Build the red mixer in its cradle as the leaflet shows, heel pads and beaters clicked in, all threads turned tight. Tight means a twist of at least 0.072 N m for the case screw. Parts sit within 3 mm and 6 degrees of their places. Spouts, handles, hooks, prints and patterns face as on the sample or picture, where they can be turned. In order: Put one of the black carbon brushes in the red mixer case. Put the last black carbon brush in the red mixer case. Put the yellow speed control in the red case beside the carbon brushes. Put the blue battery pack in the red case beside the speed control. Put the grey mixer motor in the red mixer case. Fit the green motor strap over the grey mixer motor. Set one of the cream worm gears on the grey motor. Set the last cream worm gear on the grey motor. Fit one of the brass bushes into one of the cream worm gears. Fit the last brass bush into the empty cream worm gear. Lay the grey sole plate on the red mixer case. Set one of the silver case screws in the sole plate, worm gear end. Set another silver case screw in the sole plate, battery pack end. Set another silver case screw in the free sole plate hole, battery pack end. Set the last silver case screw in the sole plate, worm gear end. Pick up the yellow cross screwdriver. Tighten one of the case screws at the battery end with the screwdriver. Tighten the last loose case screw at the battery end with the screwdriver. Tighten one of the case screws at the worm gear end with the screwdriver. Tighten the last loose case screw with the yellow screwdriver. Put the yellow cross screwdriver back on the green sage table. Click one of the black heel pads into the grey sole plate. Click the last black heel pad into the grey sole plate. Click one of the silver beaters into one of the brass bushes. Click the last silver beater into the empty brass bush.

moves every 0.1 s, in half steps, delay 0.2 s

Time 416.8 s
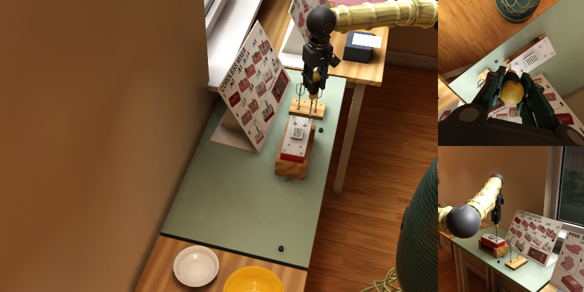C548 R565775569500600498410499456031e676743608

R500506500500418500500
R501512497500452500500
R499512498500508500500e498510501
R499514498500564500500e504508501
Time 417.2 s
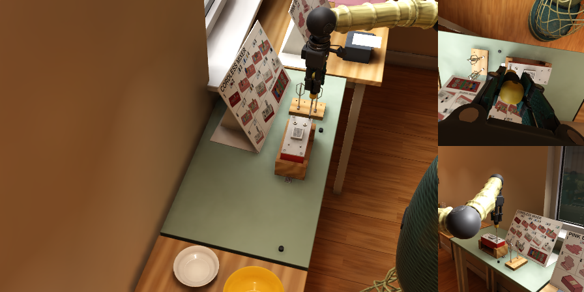C548 R566776570501600499460500408031e676743608

R497514499497596499500e504506501
R497514499498606501500e504504499
R495514497500608500500e502500499
R496514499500608500500e502502499
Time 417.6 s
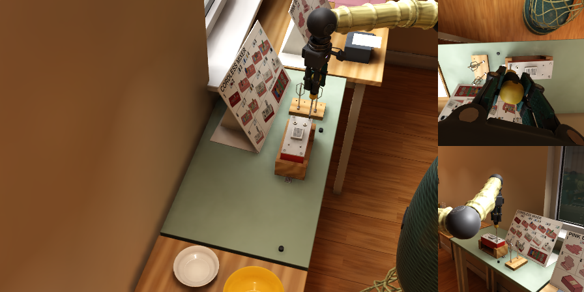C548 R566776569500600499433500426031e676744608

R496514499499606498500
R496514501500606500500
R496514501500608500500
R498514501500592500500
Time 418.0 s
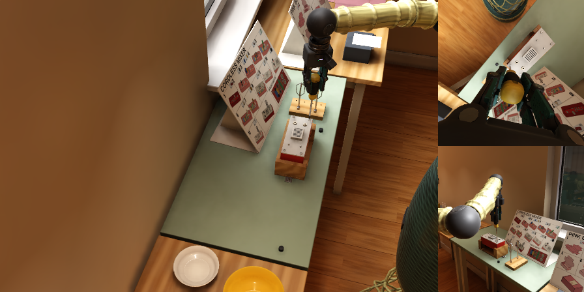C548 R565776569500600499400500495031e676743608

R498514501500564500500
R498514501499544498500e501510502
R499514503499538498500
R501514502499536498500
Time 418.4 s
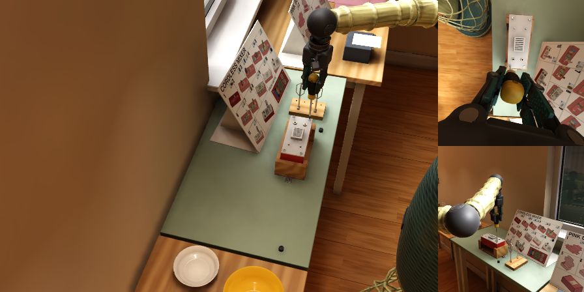C548 R564776569498600500418499558031e676742608

R501514502500536500500
R500514500499536498500
R499514503499552498500
R499514503499580496500
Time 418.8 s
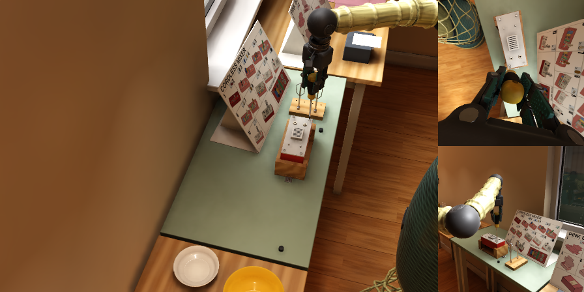C548 R564776569497600500433498574031e677742608

R501514502499600498500e500502500
R501514502499606498500e498506501
R501514504499608496500
R503514503497608497500
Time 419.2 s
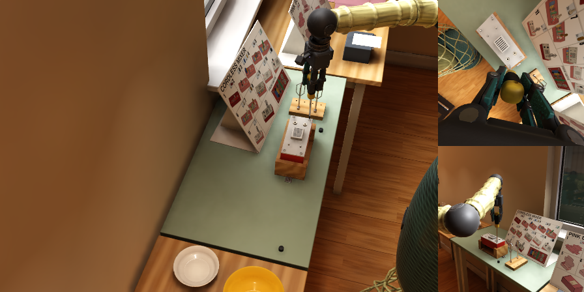C548 R564776569497600501480498598031e677742607

R503514501497608497500
R504514501497606497500e496502499
R502514499497606497500e498504501
R503510501499608498500
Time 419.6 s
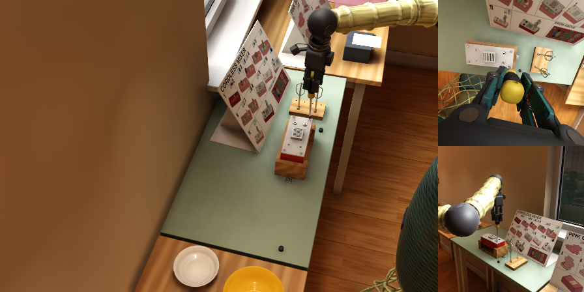C548 R565776570498600502555499584031e677741607

R504510501501608497500
R504510499501608497500e500498500
R502510499499608498500e503504501
R502510499499606498500e500500500
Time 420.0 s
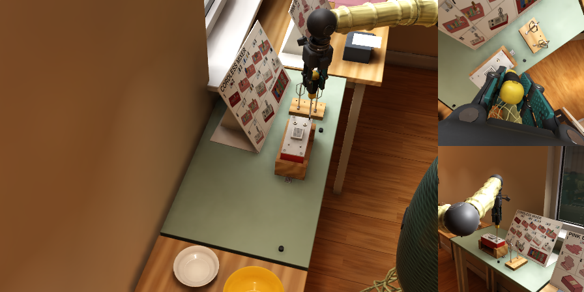C548 R565776570499600502598500521031e677740607

R502510499499576498500
R501510497499534498500
hold
R500510500
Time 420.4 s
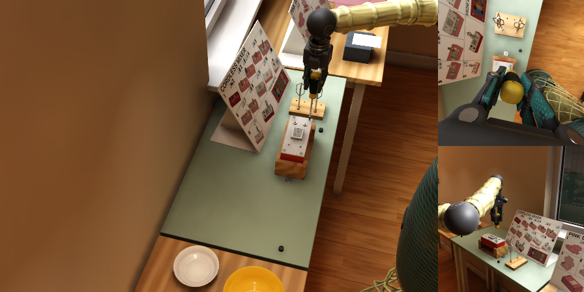C548 R566776570501600501589500454031e677740607

hold
R500502500499504498500
R500494500500506500500
R498490501500476500500
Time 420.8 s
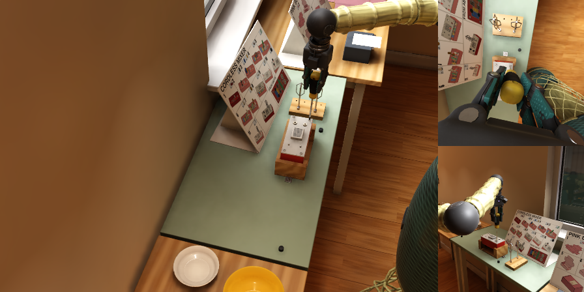C548 R566776570501600501587500451031e677740607

R498490501500432500500
R497496499500406500500e496506501
R496498499500398500500
R496500499500398500500
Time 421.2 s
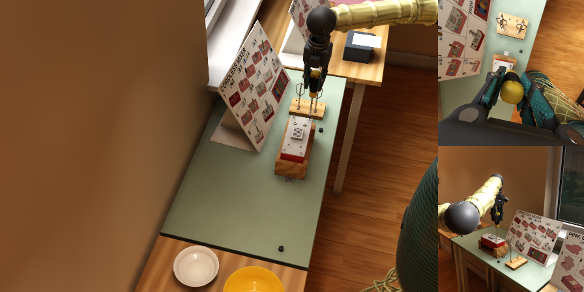C548 R565775571501600501596500471031e677739607

R495500497500398500500
R497500497500396500500e496508501
R497498497498396501500
R497500497498398501500
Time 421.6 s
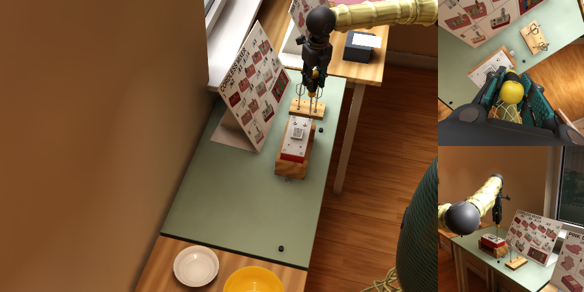C548 R564775571500600502585499553031e676740607

R497498497499398503500
R498498494501396502500e498506501
R500498494500396500500
R500500494500398500500
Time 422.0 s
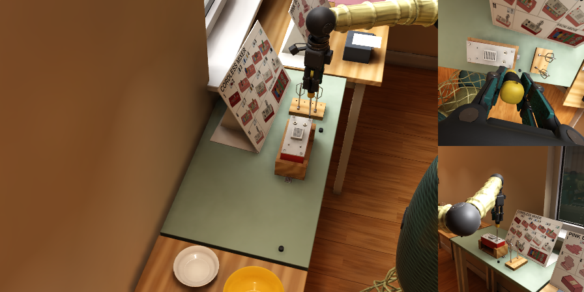C548 R564775570499600501533500594031e676741607

R498498494500398500500
R501498496500396500500e496508501
R503500495498396501500
R503500497498398501500
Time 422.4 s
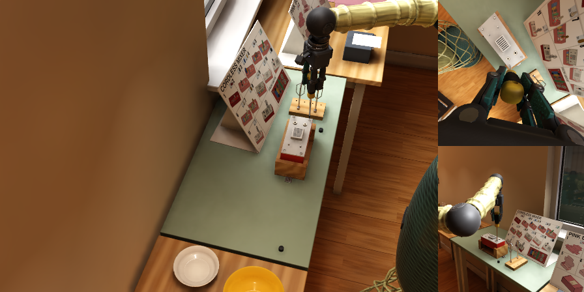C548 R564775569499600500450499586031e675742608

R503498497498398501500
R503498497500396500500e498504501
R503500497501396502500
R503500497499398503500
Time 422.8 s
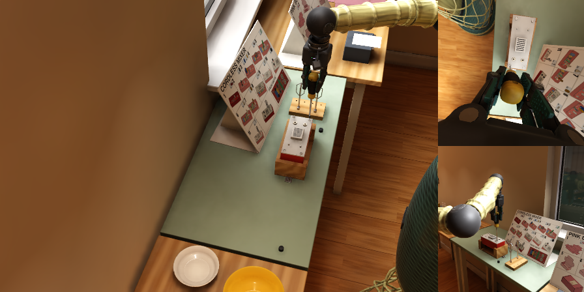C548 R565775569499600499407500536031e676742608

R504498499498398501500e498506501
R503498501500396500500
R501500502500396500500
R503498501500398500500
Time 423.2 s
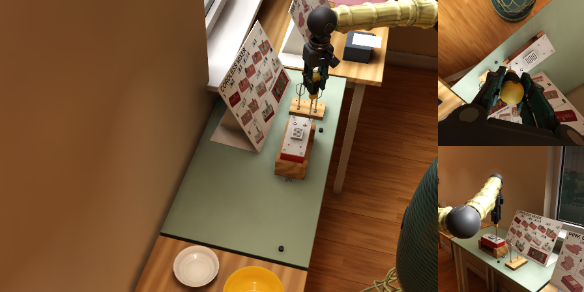C548 R565775569500600498412499453031e676744608

R502502499500412500500e501508502
R502510499500440500500
R500514500500488500500
R499508498500548500500
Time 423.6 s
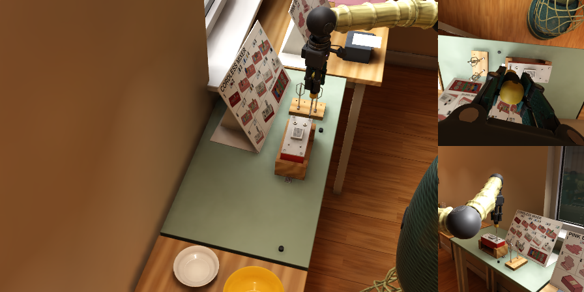C548 R566775569501600499457500410031e676744608

R497506497502590499500
R497506497502604499500e500502500
R495506497502608499500
R495506497502608499500
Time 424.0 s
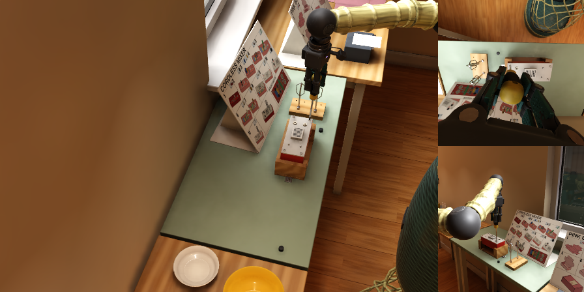C548 R566776569501600499437500422031e676744608

R496506499502608499500
R496506499503606501500e502502499
R496506501503606501500
R496508501503608501500
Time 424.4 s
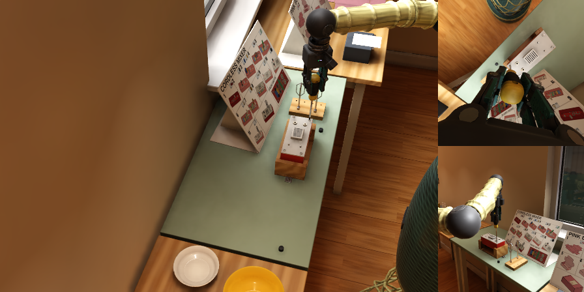C548 R565776569500600499401500489031e676743608

R496508501502608499500
R496508501502608499500e500500500
R497508503502608499500e498506501
R497508505502606499500
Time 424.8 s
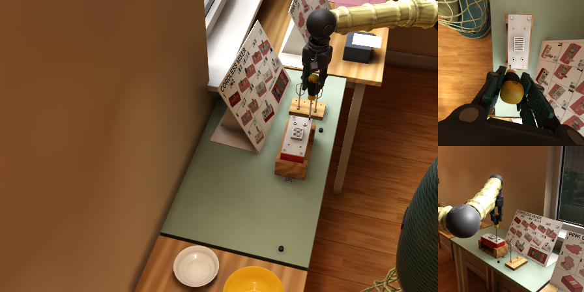C548 R564776569499600499422500562031e676742608

R497508505502606499500
R499508504502608499500
R501508504502608499500
R501508504502608499500e500504500
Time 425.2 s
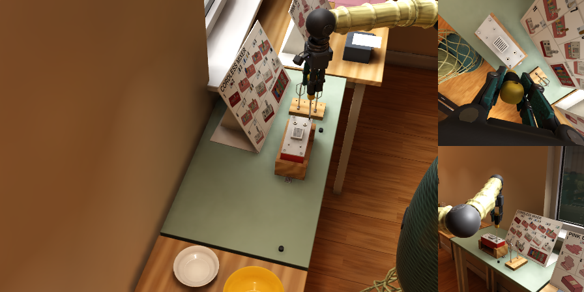C548 R564776570499600500487500599031e676742608

R501508504504606499500
R501508504502606499500
R503508503502608499500
R504508501501608497500e500500500
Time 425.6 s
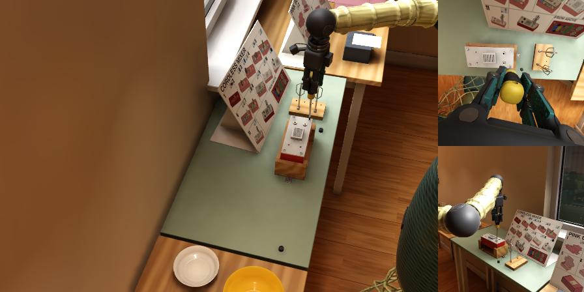C548 R564776570499600501561500579031e676742607

R504508499501608497500e498504501
R504508499501606497500
R504508499501606497500
R504508499501598497500
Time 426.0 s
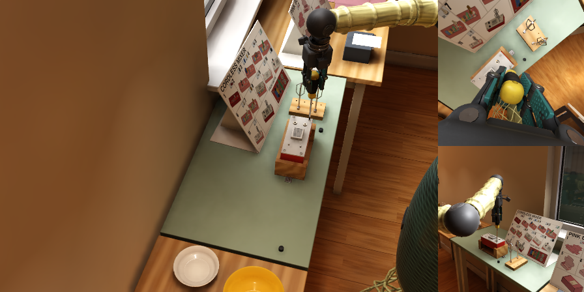C548 R565776571500600502599500513031e677741607

R502508499499560498500
R500508500499522498500
hold
hold
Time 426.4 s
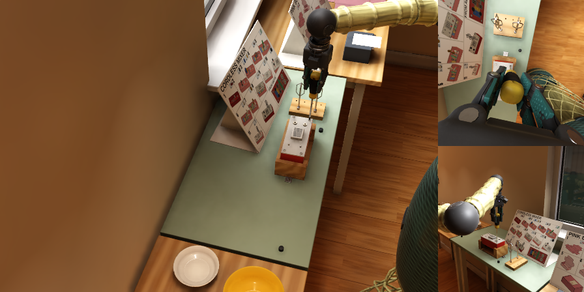C548 R566776570501600501588500453031e677740607

R499498498500506500500
R500492500500502500500
R498490501500464500500e496504501
R496492499500420500500e494506502
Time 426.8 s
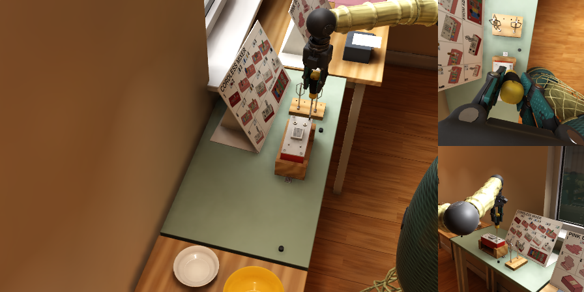C548 R566776571501600501586500450031e677739607

R496498499500400500500e496504501
R496500499500398500500
R497498497500398500500
R497498497500398500500
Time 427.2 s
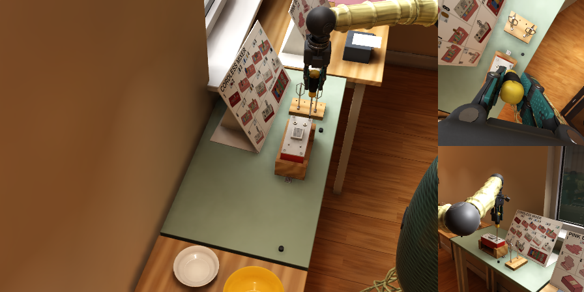C548 R565775571501600501600500495031e676740607

R495498497498396501500e496508501
R497500497498396501500
R497500497500398500500
R498498494501398502500
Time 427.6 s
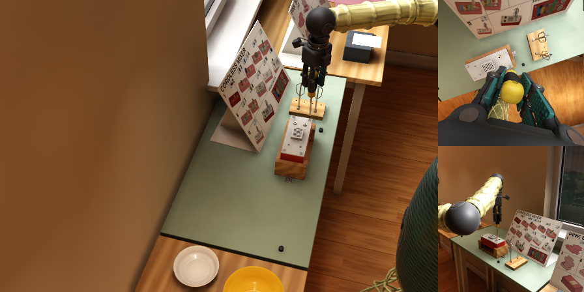C548 R564775571500600501575499566031e676741607

R497498492499396503500e498508501
R500498494498396501500e501510502
R501500496500398500500
R501500496500398500500
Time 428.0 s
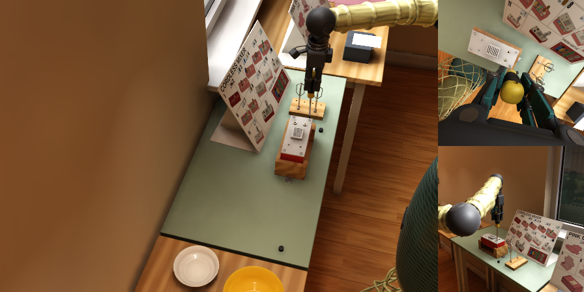C548 R564775570498600501508499600031e676741607

R500498494500396500500
R500498494498396501500e501508502
R503500495498398501500
R504500499500398500500
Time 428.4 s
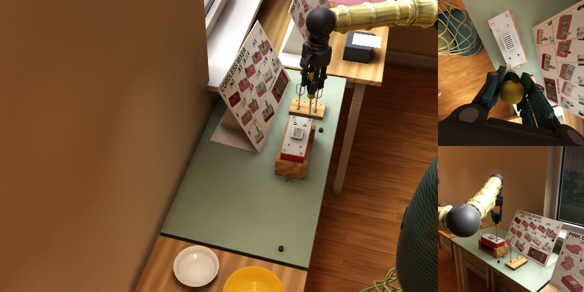C548 R564775569499600500437499578031e675742608

R504498499501396502500
R503498497499396503500e500508500
R503498497498398501500
R504500501500398500500
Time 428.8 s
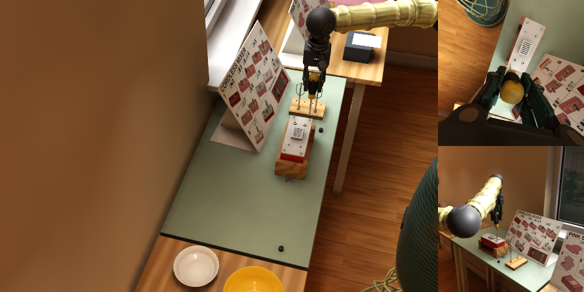C548 R565775569499600499401499512031e676743608

R504498501500398500500
R504498499500396500500e501508502
R503498501498398501500
R501506502498420501500
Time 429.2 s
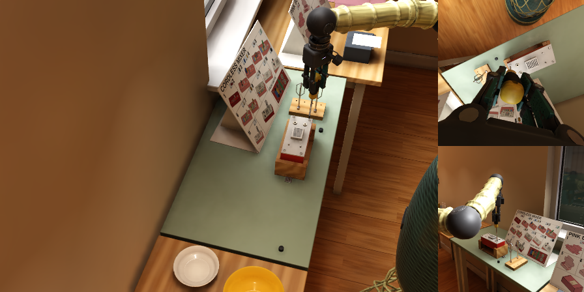C548 R566775569500600499420500440031e676743608

R501514502500452500500
R499512498502506499500
R499506496502564499500
R497506497502596499500e500502500
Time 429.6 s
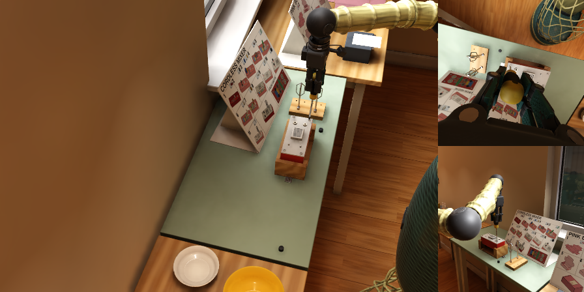C548 R566776570501600499466499406031e676745608

R497506497500606500500
R495506497502608499500
R495506497502608499500e500500500
R495506497502606499500
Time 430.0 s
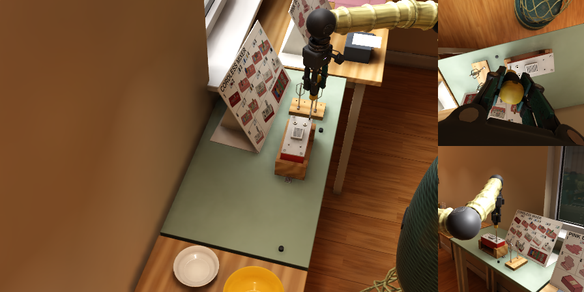C548 R566776569501600498420500440031e676744608

R496506499503606501500
R494506502503608501500
R494504502502608499500e498502501
R494504502502606499500
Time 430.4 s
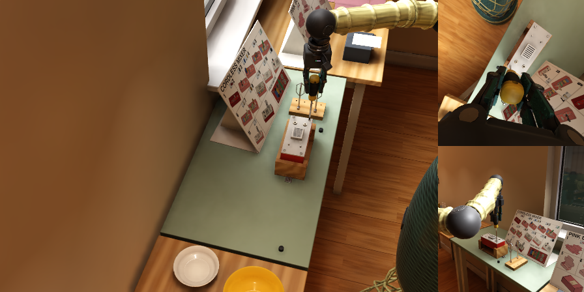C548 R565777569500600499401500514031e676743608

R496504501503606501500
R499504503503608501500
R499504504503608501500e502502499
R497506505502606499500
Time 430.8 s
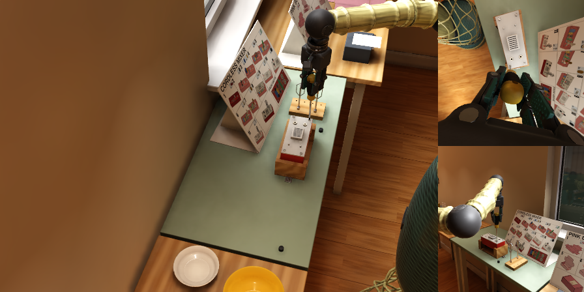C548 R564777569499600499440500580031e675743608

R497506505502606499500
R499506504502606499500
R501504504502608499500e500504500
R503504503502608499500
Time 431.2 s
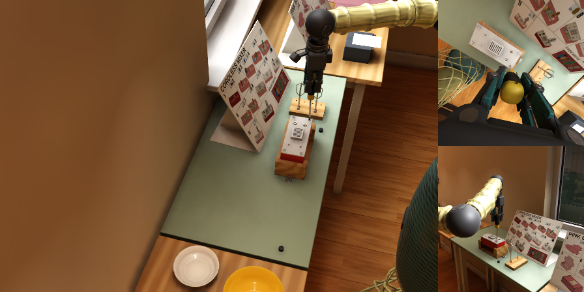C548 R564777570499600500513500599031e676742608

R503506503502606499500
R503506501504606499500
R504506501504606499500
R504506501501606497500e500502500
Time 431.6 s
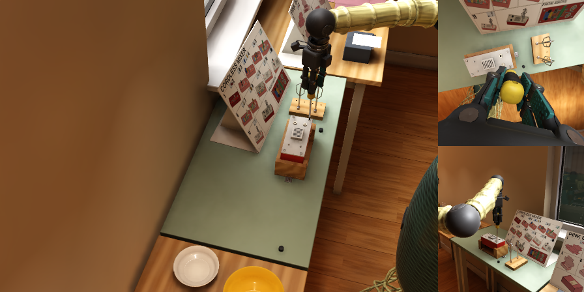C548 R564777571499600501579500561031e676742607

R504506501501608497500
R504506499501608497500
R503506497501588497500
R501504497502546499500
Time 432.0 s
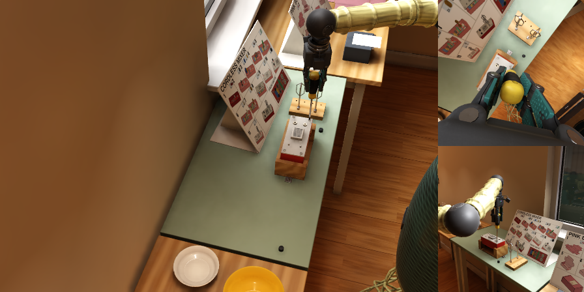C548 R565777571500600501599500488031e677741607

hold
hold
R500498500500504500500
R499492498500500500500
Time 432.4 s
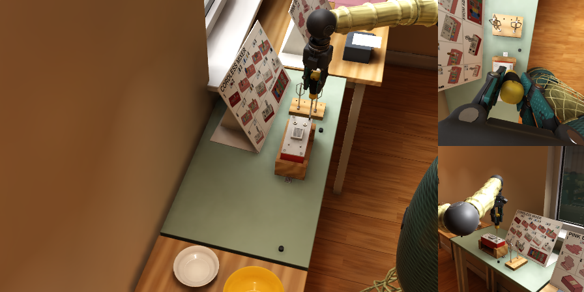C548 R566777571501600501587500451031e677740607

R497490499500464500500e496504501
R496494499500422500500e494506502
R496498499500402500500
R496498499500398500500
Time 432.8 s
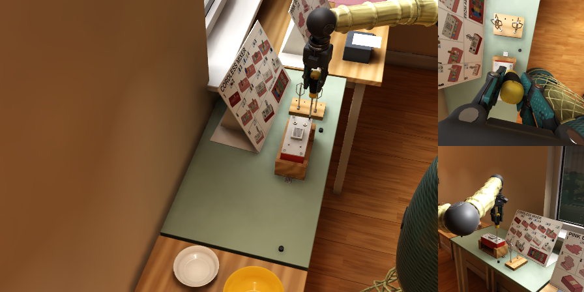C548 R566776571501600501591500459031e677740607

R496498499500396500500e496506501
R495498497500396500500
R495500497498398501500
R496500495498398501500
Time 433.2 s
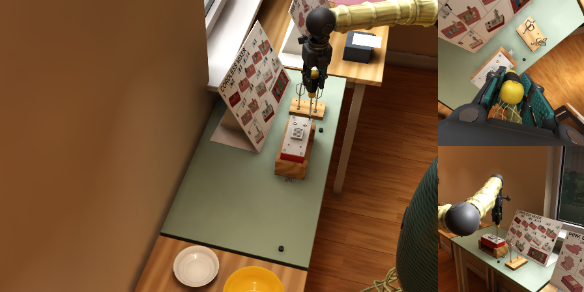C548 R565776571500600502595499533031e676741607

R498498494500398500500e496506501
R498498494501396502500
R498500494498396501500
R500500494498398501500
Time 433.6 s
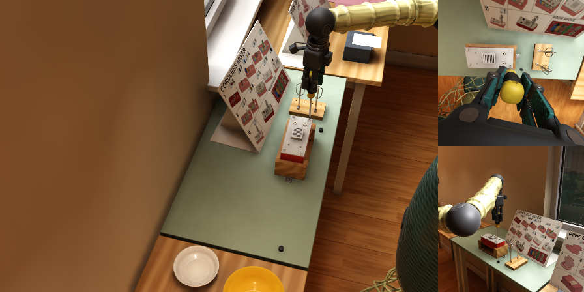C548 R564775570499600501546499589031e675741608

R500498494500398500500e496506501
R500498494501396502500
R501500496500396500500
R503498497498398501500
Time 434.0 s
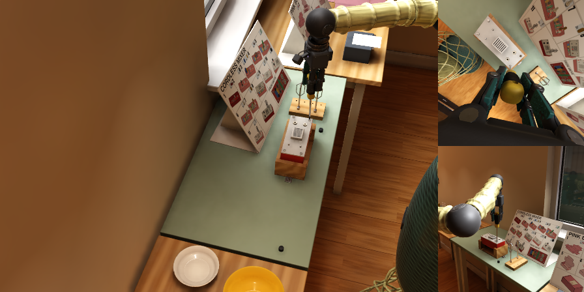C548 R564776569499600500471499596031e675742608

R503498495498398501500e498508501
R503498495499396503500
R503500497500396500500
R504498499500398500500
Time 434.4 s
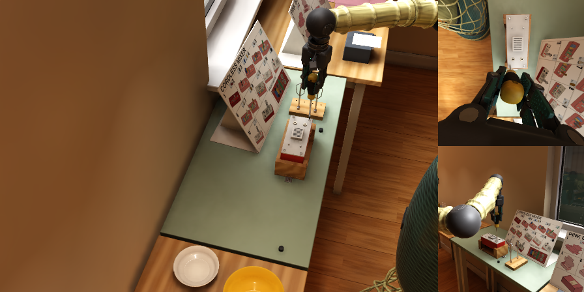C548 R564776569499600499413500549031e675743608

R504498499500398500500e498504501
R504498501498396501500
R504500501498396501500
R503500501499398503500e500508500
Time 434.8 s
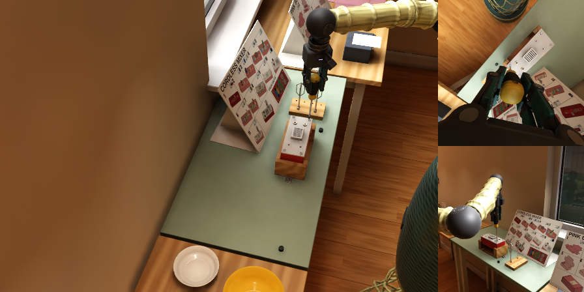C548 R565776569500600499403500474031e675744608

R503498501501398502500
R503504501500420500500
R500512500500452500500
R499514498500506500500
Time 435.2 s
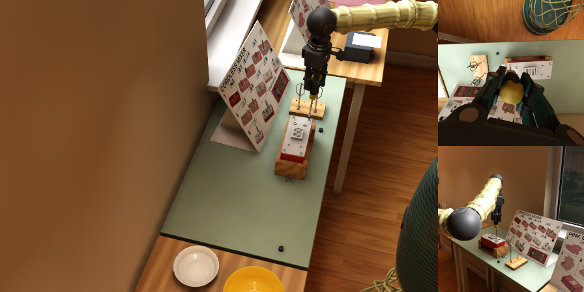C548 R566776569500600499448499414031e676745608

R499508496502564499500
R497508497500598500500e502502499
R495508497500606500500e500504500
R495508497500606500500e500504500
